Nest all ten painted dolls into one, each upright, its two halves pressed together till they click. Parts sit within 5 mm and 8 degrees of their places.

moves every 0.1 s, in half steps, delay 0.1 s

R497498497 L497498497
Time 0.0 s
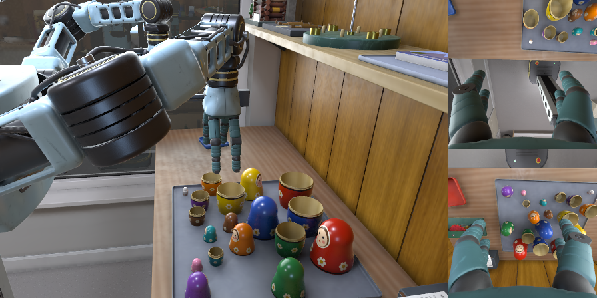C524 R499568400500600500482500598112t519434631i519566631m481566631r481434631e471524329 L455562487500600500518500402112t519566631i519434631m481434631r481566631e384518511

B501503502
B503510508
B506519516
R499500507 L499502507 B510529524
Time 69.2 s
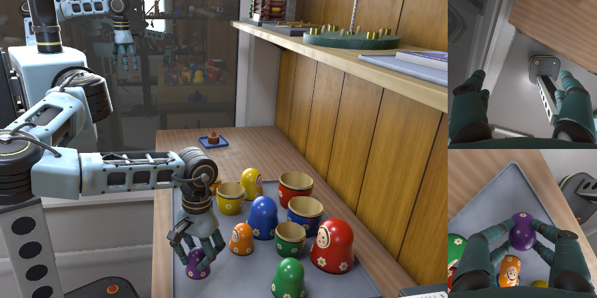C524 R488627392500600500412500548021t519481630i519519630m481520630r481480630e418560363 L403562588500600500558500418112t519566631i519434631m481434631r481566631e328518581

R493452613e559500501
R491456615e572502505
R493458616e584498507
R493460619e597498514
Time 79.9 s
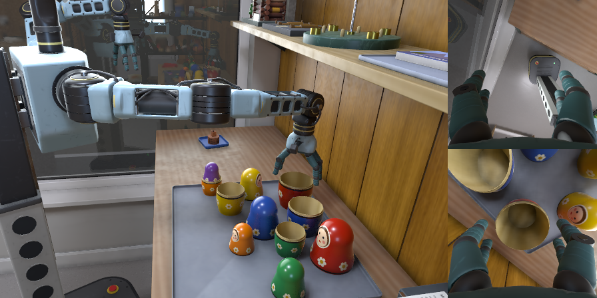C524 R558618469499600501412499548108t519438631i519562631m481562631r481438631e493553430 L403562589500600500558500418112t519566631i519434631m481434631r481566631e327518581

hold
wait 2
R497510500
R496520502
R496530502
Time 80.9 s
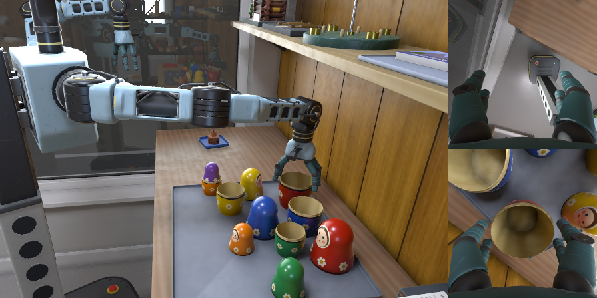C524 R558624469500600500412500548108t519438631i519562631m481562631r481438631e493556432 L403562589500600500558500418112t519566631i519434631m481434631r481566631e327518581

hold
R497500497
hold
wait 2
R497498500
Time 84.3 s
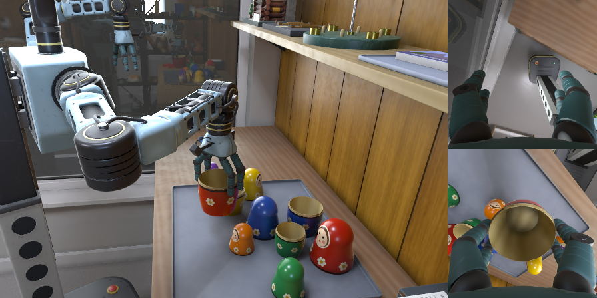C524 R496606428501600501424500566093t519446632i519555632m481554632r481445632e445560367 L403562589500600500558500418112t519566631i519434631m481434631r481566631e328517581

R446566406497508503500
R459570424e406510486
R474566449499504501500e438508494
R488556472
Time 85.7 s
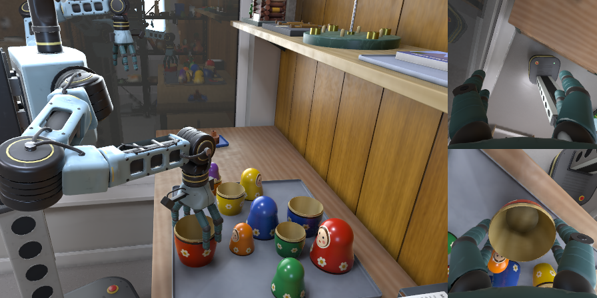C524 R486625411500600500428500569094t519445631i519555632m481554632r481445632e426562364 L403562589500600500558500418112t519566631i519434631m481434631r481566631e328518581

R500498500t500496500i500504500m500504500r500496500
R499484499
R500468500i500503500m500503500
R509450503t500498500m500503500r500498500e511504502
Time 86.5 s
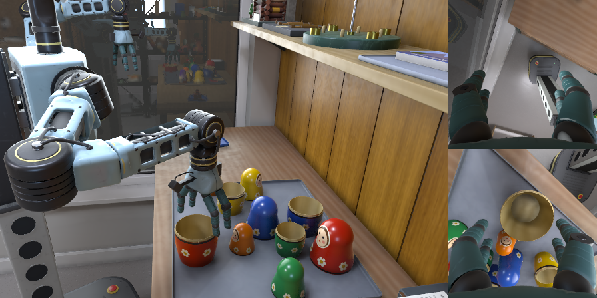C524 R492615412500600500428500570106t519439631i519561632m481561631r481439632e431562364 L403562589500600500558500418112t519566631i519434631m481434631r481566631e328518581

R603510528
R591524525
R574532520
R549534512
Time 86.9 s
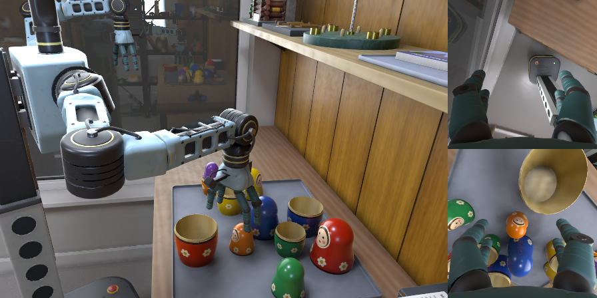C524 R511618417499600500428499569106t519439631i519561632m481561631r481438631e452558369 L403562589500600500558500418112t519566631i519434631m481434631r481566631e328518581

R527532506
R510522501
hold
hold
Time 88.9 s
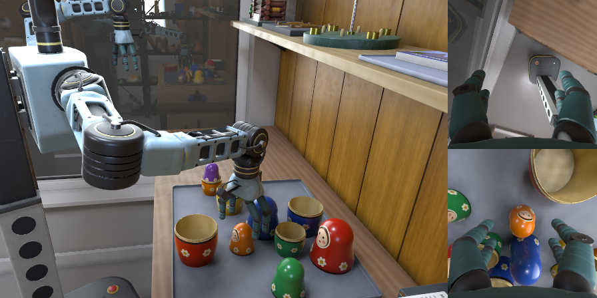C524 R515625418500600500428500569087t518449631i519552632m481552632r481447632e456557371 L403562589500600500558500418112t519566631i519434631m481434631r481566631e328518581

R497542500t500511500i500490500m500489500r500511500
R499536499t500513500i500488500m500488500r500512500
R499528499t500506500i500488500m500488500r500512500
R497518500t500505500i500496500m500496500r500504500
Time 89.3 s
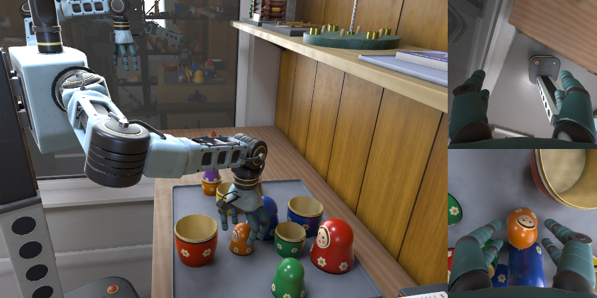C524 R515632418500600500428500569062t519462631i519541631m481540631r481460631e457556372 L403562589500600500558500418112t519566631i519434631m481434631r481566631e328518581

Rt500503500i500495500m500495500r500505500
Rt500503500i500496500m500496500r500504500
R499500499t500507499i500490499m500490499r500510499
Rt500502500i500497500m500497500r500503500
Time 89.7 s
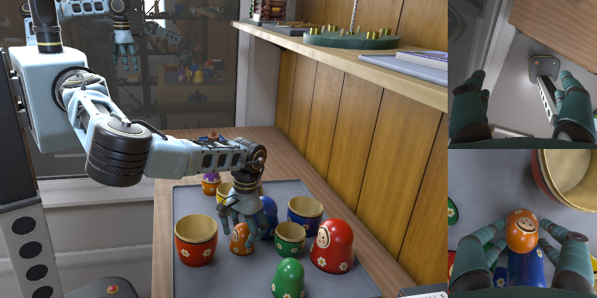C524 R514634418500600500428500569049t519467631i519533631m481533631r481467631e458556372 L403562589500600500558500418112t519566631i519434631m481434631r481566631e328518581

Rt500499500i500501500m500501500r500499500
Rt500504500i500495500m500495500r500505500
Rt500506500i500495500m500495500r500505500
Rt500507500
Ri500495500m500495500r500505500
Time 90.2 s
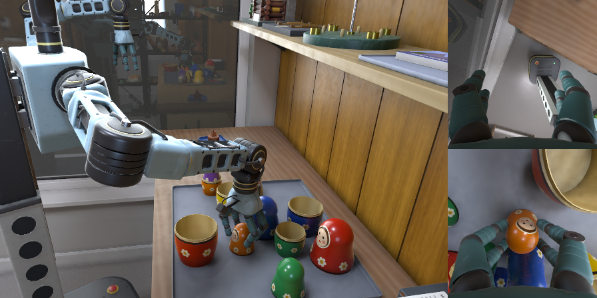C524 R515634418500600500428500569041t519471631i519529631m481528631r481472631e458556372 L403562589500600500558500418112t519566631i519434631m481434631r481566631e328518581

Rt500499500i500495500m500495500r500505500
Rt500502500i500495499m500495499r500504499
Rt500508498i500489497m500489497r500511497
Rt500511498i500487496m500487496r500514496
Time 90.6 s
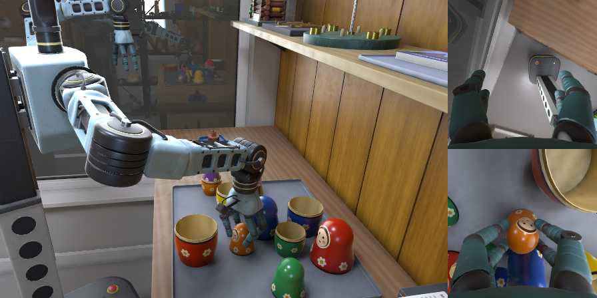C524 R515634418500600500428500569035t519474631i519525631m481525631r481474631e458556372 L403562589500600500558500418112t519566631i519434631m481434631r481566631e328518581

R497496500
R497482500t500508498
R497462503m500487496
R495436512e490510496
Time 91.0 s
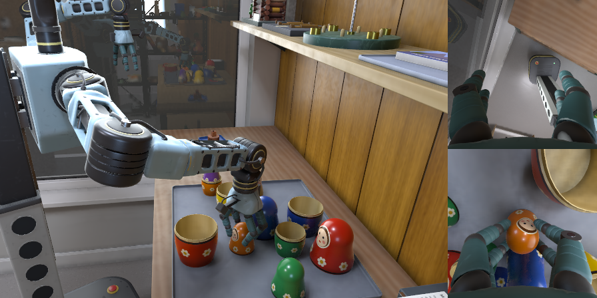C524 R515632418500600500428500569033t519475631i519525631m481525631r481475631e457556371 L403562589500600500558500418112t519566631i519434631m481434631r481566631e328518581

R489418523e494508497
R482406549t500509498i500486496m500486496r500515496
R474404572t500511497i500484495m500484495r500517495
R468414596t500512496i500482494m500482494r500519494
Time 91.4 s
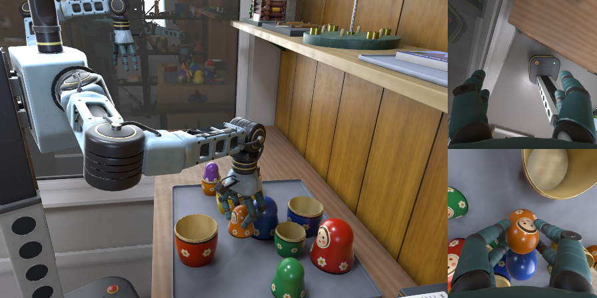C524 R513618424500600500428500570033t519475631i519525631m481525631r481475631e458557372 L403562588500600500558500418112t519566631i519434631m481434631r481566631e328518581

R461430612
R457448622m500481494
R455460627t499511497
R453468629
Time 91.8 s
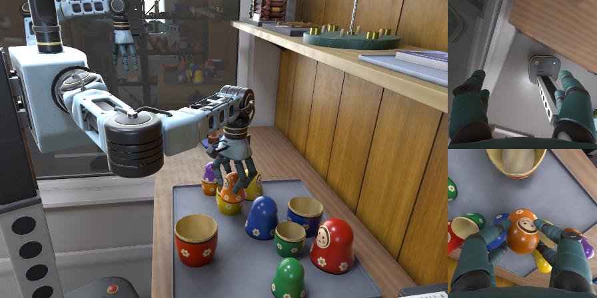C524 R507606443501600500428501570032t519476630i519525631m481524631r481476631e468552379 L403562589500600500558500418112t519566631i519434631m481434631r481566631e328518581

R452476630
R452482633e573460592
R454490632e567458604
R456496620
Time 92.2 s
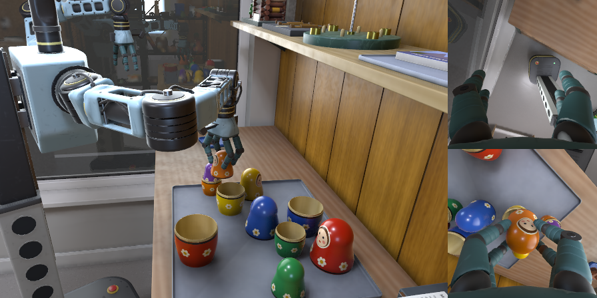C524 R499602466500600500428501569032t519476630i519525631m481525631r481476631e481545394 L403562589500600500558500418112t519566631i519434631m481434631r481566631e328518581

R462506602
R471514575
R482520549
R488516524
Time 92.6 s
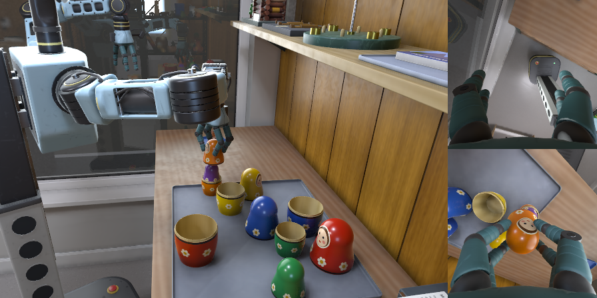C524 R494603483500600499428501569032t519476630i519525631m481525631r481476631e488542408 L403562589500600500558500418112t519566631i519434631m481434631r481566631e328518580

R495508509
hold
hold
hold
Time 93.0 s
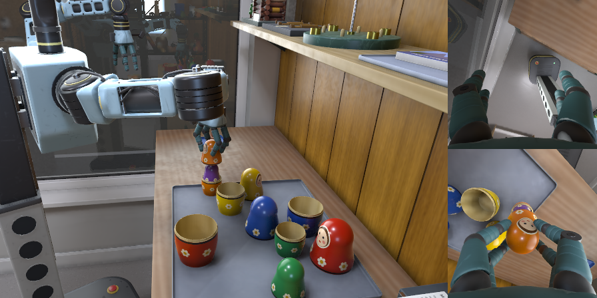C524 R493605485500600500428500569032t519476630i519525631m481524631r481476631e488542409 L403562589500600500558500418112t519566631i519434631m481434631r481566631e328518580

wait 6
R500500497
hold
hold
hold
R496516496
R496534493
R497554494
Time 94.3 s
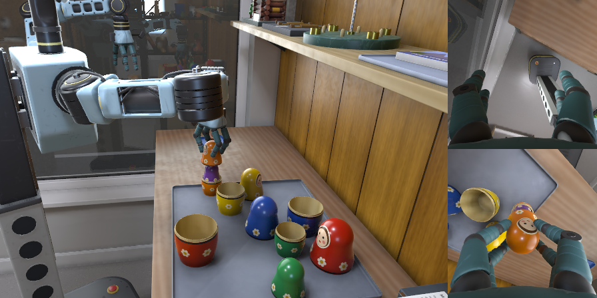C524 R493607484500600500428500569032t519476630i519525631m481524631r481476631e488543408 L403562589500600500558500418112t519566631i519434631m481434631r481566631e328518580

R498562496
R497558497
R499546499
R499532499
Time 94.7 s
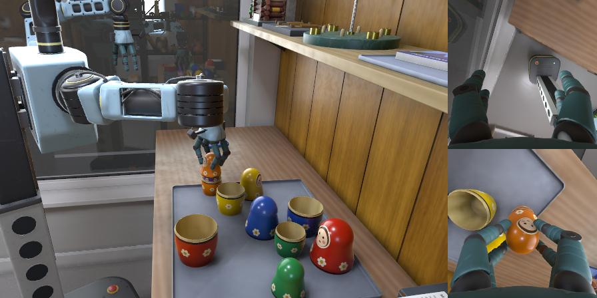C524 R493618484500600500428500569032t519476630i519525631m481524631r481476631e489547409 L403562589500600500558500418112t519566631i519434631m481434631r481566631e328518580

R499522499
R499516499e502498504
R497518497
R499522499
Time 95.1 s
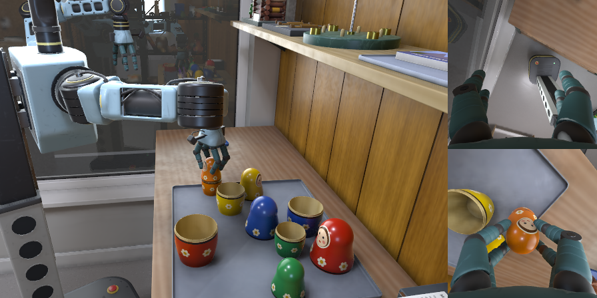C524 R493620484500600501428500569032t519476630i519525631m481524631r481476631e489548410 L403562589500600500558500418112t519566631i519434631m481434631r481566631e328518581

R501526499
hold
hold
hold
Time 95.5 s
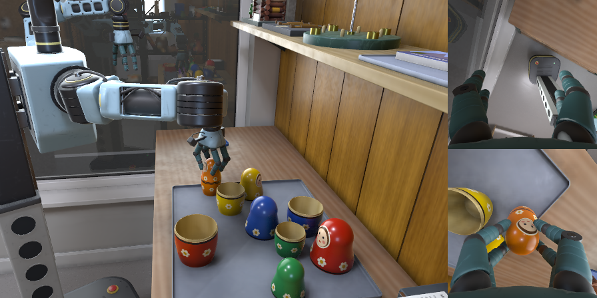C524 R493622485500600501428500569032t519476630i519524630m481524630r481476630e489547410 L403562589500600500558500418112t519566631i519434631m481434631r481566631e328518581

hold
R497510494
R497504494
R497502494
hold
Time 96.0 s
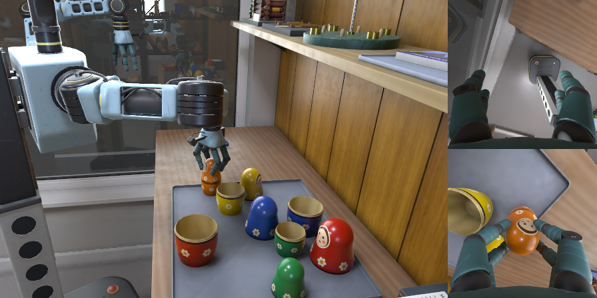C524 R493621485500600500428500569032t519476630i519524630m481524630r481476630e489547410 L403562589500600500558500418112t519566631i519434631m481434631r481566631e328518581

R498502496
R498498496
R498486496
R498468496
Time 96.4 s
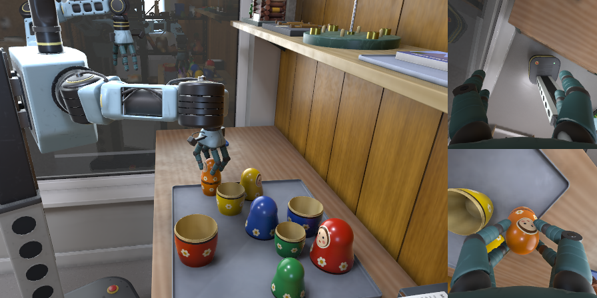C524 R493621484500600500428500569032t519476630i519524630m481524630r481476630e489547410 L403562589500600500558500418112t519566631i519434631m481434631r481566631e328518581

R497440489
R495420476
R493408452
R490408428
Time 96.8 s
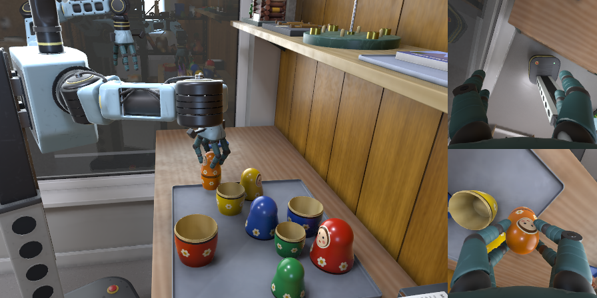C524 R492611482500600501428500569032t519476630i519524630m481524631r481476630e487545404 L403562589500600500558500418112t519566631i519434631m481434631r481566631e328518581

R494420404
R496434390
R503450380
R513462375
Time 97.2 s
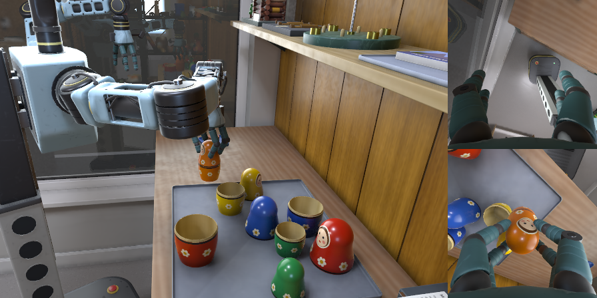C524 R492597465501600501428500569032t519476630i519524630m481524631r481476630e476547387 L403562589500600500558500418112t519566631i519434631m481434631r481566631e328518581

R525472373
R538482377
R553492382
R566498389e452528469
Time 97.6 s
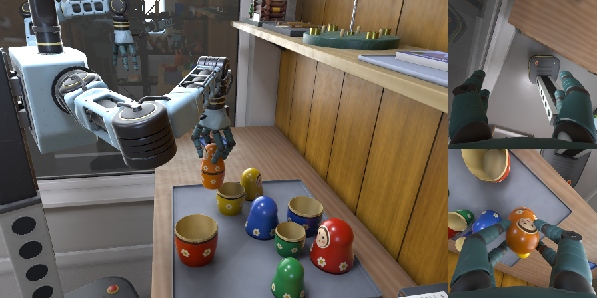C524 R497593444500600501428499569032t519476630i519524630m481524631r481476630e463553375 L403562589500600500558500418112t519566631i519434631m481434631r481566631e328518581

R581506398e471518481
R593510409e491512497
R605516423
R611520437
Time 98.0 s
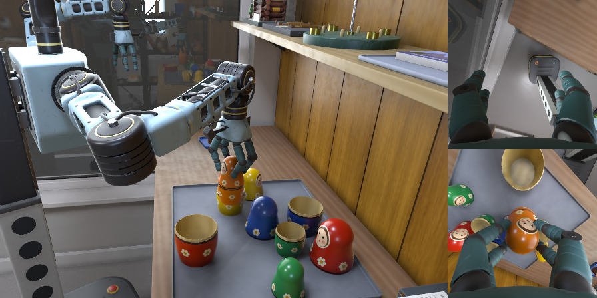C524 R511594427499600501428499569032t519476630i519524630m481524631r481476630e460556373 L403562589500600500558500418112t519566631i519434631m481434631r481566631e328518581

R617524448
R619526458
R609526468
R593526477
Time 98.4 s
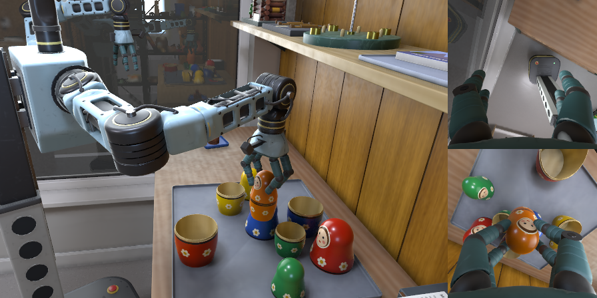C524 R531598418498600501428498569032t519476630i519524630m481524631r481476630e468551379 L403562589500600500558500418112t519566631i519434631m481434631r481566631e328518581

R569524485
R546520491
R525512496
hold
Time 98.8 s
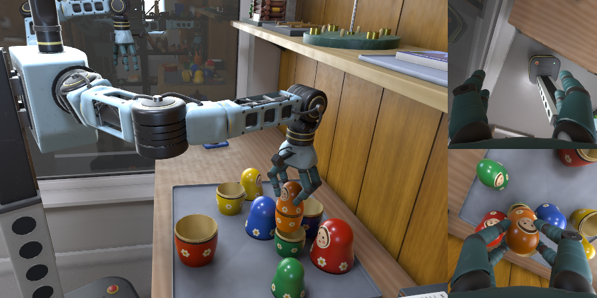C524 R543603415499600501428499569032t519476630i519524630m481524631r481476630e474549384 L403562589500600500558500418112t519566631i519434631m481434631r481566631e328518581

R501500499
hold
hold
hold
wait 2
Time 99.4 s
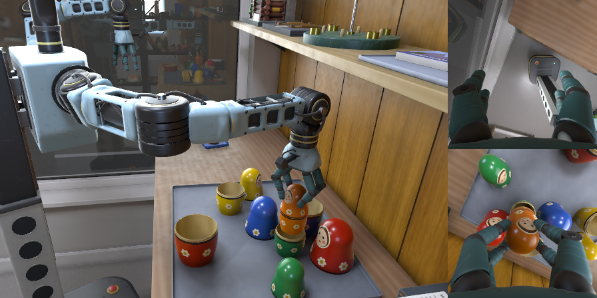C524 R544603415500600500428500569032t519476630i519524630m481524631r481476630e474549385 L403562589500600500558500418112t519566631i519434631m481434631r481566631e328518581

hold
R496496502
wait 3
R497514500
R496532502
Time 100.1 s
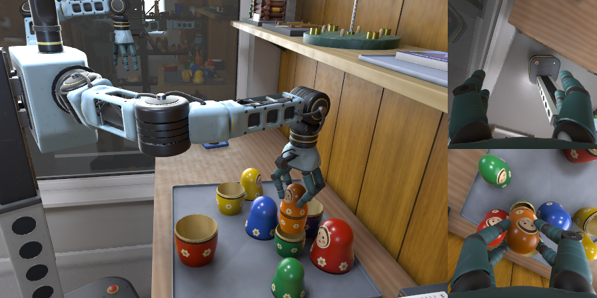C524 R544604416500600500428500569032t519476630i519524630m481524631r481476630e474549385 L403562589500600500558500418112t519566631i519434631m481434631r481566631e328518581

R496554502
R496570499
R496570499
R497558497
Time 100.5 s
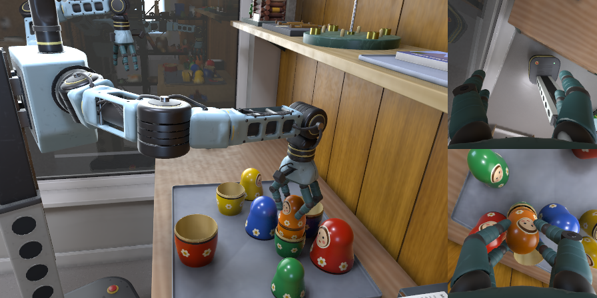C524 R544615416500600500428500569032t519476630i519524630m481524631r481476630e474551385 L403562589500600500558500418112t519566631i519434631m481434631r481566631e328518581

R497540500
R497524500
R497512500
hold
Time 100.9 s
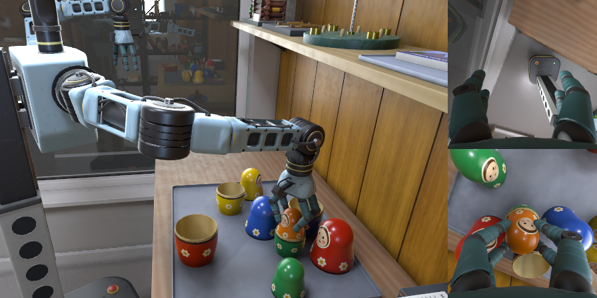C524 R544620416500600500428500569032t519476630i519524630m481524631r481476630e475551385 L403562589500600500558500418112t519566631i519434631m481434631r481566631e328518581

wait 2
Rt500508498i500486496m500486496r500514496
R497500500t500503499i500495499m500495499r500505499
Rt500499500i500501500m500501500r500499500
R499496499t500497500i500503500m500503500r500497500
R499484499t500495500i500505500m500505500r500495500
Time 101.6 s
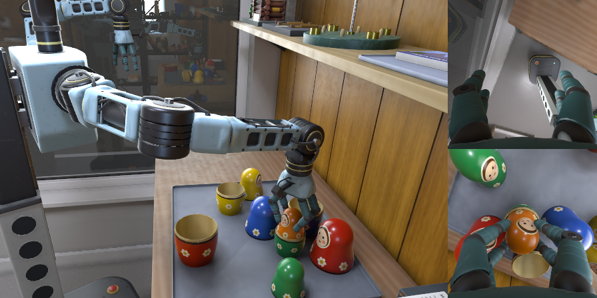C524 R544620416500600500428500569035t519474630i519526630m481526631r481474631e475552385 L403562589500600500558500418112t519566631i519434631m481434631r481566631e328518581

R499466501t499482500i500518500m500518500r500482500
R502444507500504500500t499472501i500529500m500529500r500471500
R509430519500508500500i500526500m500526500r500474500
R524434544500520500500t500486500i500516500
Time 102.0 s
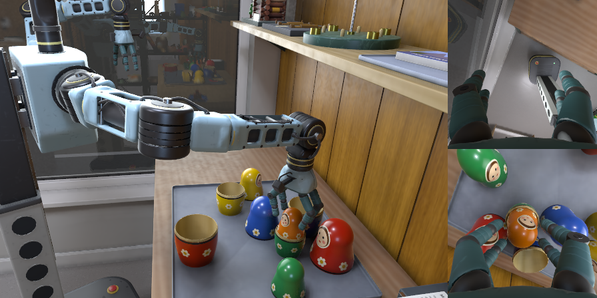C524 R544616416500600500428500570068t519457631i519541631m481541632r481459631e475551385 L403562588500600500558500418112t519566631i519434631m481434631r481566631e328518581

R541454568500530500500
R550488585500538500500r500498500e557480583
R553522587499538499500m500501500e556488593
R544546573499534499500
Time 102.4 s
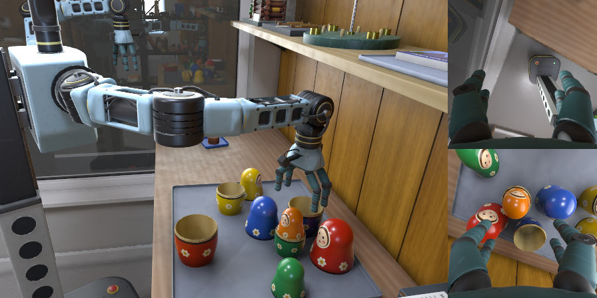C524 R552608428499600500443499582097t519443631i519557631m481557631r481443631e484547398 L403562589500600500558500418112t519566631i519434631m481434631r481566631e328518581

R533558555500526497500
R518554533501516499500
R508544515
R502526504
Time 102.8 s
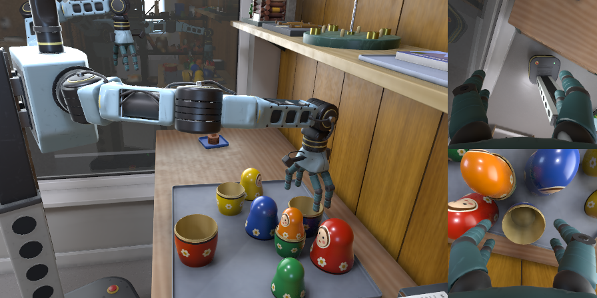C524 R558617437499600500455500589097t519443631i519557631m481557631r481443631e488550408 L403562589500600500558500418112t519566631i519434631m481434631r481566631e327518581

hold
hold
hold
hold
hold
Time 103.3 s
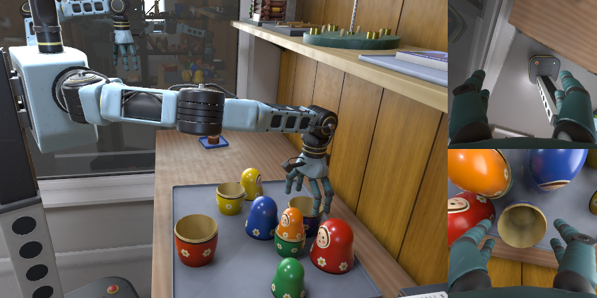C524 R558620438500600500456500590097t519443631i519557631m481557631r481443631e489551408 L403562589500600500558500418112t519566631i519434631m481434631r481566631e328518581

hold
R499508499
R499520499
R497530500
R497532500
R497526500
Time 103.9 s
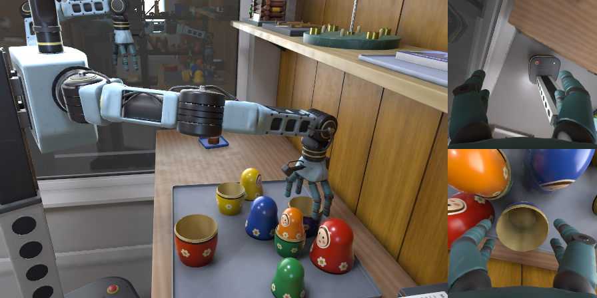C524 R558624438500600500456500590097t519443631i519557631m481557631r481443631e489552409 L403562589500600500558500418112t519566631i519434631m481434631r481566631e328518581

R497518500
hold
hold
hold
